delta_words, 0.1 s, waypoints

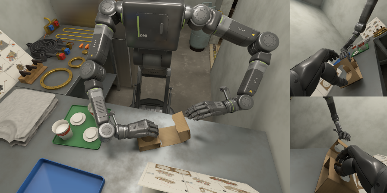R 30 705 380, 61 78 12, 76 -62 16, 16, tips 15 31 125, 21 62 125, 4 62 125, -13 63 122, -28 65 109. L 222 639 422, -71 68 -16, 66 73 15, 82, tips 15 2 124, 21 -96 125, 4 -95 125, -12 -96 122, -27 -97 106. Base. Camera 763, 0 76 65, 100 0 0

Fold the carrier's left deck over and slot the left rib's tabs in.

R left 1 down 7 away 1 tipleft 1 close 3t500500500i500500500m500494499r500500500l500500500 L right 7 away 11 tipaway 0 open 1t500501500i500500500m500500500r500500500l500500500 B500500500
